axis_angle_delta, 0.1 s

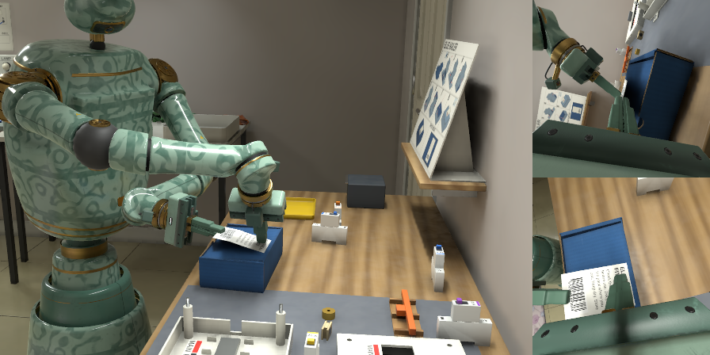R 601 -87 89, -13 46 -88, 96 26 0, 0. L 508 -115 93, 99 5 -14, -14 -4 -99, 0. Base. Camera 1151 -1162 533, -43 86 -25, 89 45 1

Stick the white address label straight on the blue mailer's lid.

right position: 0.0 0.0 -1.0; rotation: 0.61 -0.77 -0.19 0.1
left position: 0.0 0.0 0.0
base: 0.0 0.0 0.0
